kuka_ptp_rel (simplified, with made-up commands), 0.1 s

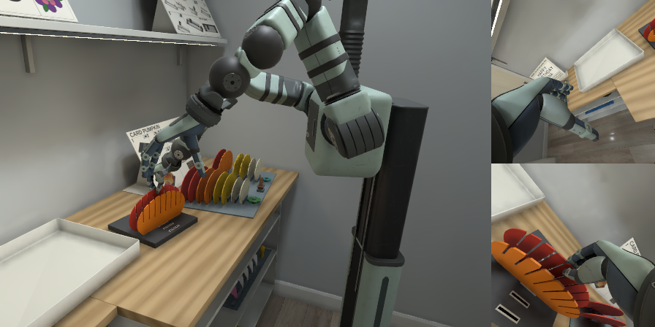R joints 107 -6 34 76 56 10 21, 609 -115 141, 6 -10 -99, 88 -46 10, 0, tips 12 34 104, 19 45 105, 5 45 105, -8 37 47. L joints 154 -13 -58 122 -55 -10 -15, 440 351 385, 0 0 -100, -100 0 0, 81, tips 13 10 103, 18 -89 104, 3 -89 105, -11 -90 102. Torso joints 817. Base. Camera 307 961 607, 0 -95 -31, -100 -2 4

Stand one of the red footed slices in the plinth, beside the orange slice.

R: PTP_REL {A1 -0.26, A2 -0.18, A3 -0.06, A4 -0.34, A5 -0.03, A6 -0.03, A7 -0.02}
